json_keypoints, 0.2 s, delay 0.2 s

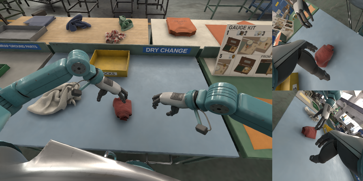R 372 -30 961, 5 13 -99, 31 94 14, 45, tips 15 17 124, 21 77 126, 4 77 126. L 368 203 949, -6 15 -99, -33 93 16, 96, tips 15 12 123, 21 -106 124, 4 -106 125. Base. Head 15 53. Camera 126 20 1394, 58 16 -80, 26 -97 0
{"right": {"points": [366.4, -45.2, 1080.3, 362.0, -60.2, 956.9, 381.9, 1.1, 966.0], "thumb": [14.9, 16.7, 124.4], "index": [20.9, 76.6, 125.7], "middle": [4.0, 77.0, 125.6]}, "left": {"points": [374.4, 184.8, 1067.7, 348.2, 257.1, 958.9, 386.8, 149.4, 939.8], "thumb": [14.8, 11.8, 122.6], "index": [21.4, -106.2, 124.0], "middle": [4.1, -106.0, 125.1]}, "base": [0.0, 0.0, 0.000], "head": [0.265, 0.922]}

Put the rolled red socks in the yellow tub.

{"right": {"points": [366.7, -45.5, 1080.2, 362.1, -60.6, 956.8, 382.1, 1.1, 965.9], "thumb": [14.9, 16.8, 124.4], "index": [21.0, 77.1, 125.5], "middle": [4.1, 77.1, 125.5]}, "left": {"points": [391.0, 132.1, 1043.7, 355.9, 211.7, 942.7, 401.3, 109.2, 912.8], "thumb": [14.8, 11.9, 122.5], "index": [21.3, -106.3, 124.3], "middle": [4.2, -106.1, 125.0]}, "base": [-0.1, 0.2, 0.000], "head": [0.263, 0.923]}
